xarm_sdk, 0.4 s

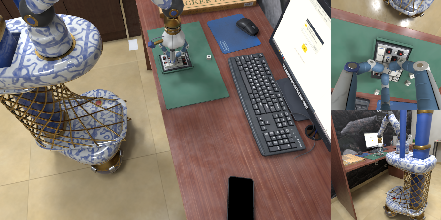R 523 -39 801, 0 0 -100, 14 99 0, 15, tips 0 -13 131, 15 7 132, -15 7 132. Base. Camera 484 -822 1672, -1 52 -85, 100 -5 -4
arm.set_servo_cartesian([522.9, -38.9, 800.7, -179.7, 0.0, 171.8])
arm.set_gripper_position(91)
arm.move_thumb(0.0, -13.5, 131.1)
arm.move_index(15.1, 6.9, 132.1)
arm.move_middle(-15.1, 7.4, 132.4)
base.move(0.0, 0.0, 0.0)

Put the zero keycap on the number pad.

arm.set_servo_cartesian([487.6, -23.6, 795.0, -180.1, -0.4, 188.8])
arm.set_gripper_position(2)
arm.move_thumb(0.0, -13.5, 132.0)
arm.move_index(5.1, 5.9, 127.1)
arm.move_middle(-5.1, 5.4, 126.5)
base.move(0.2, 0.0, 0.0)
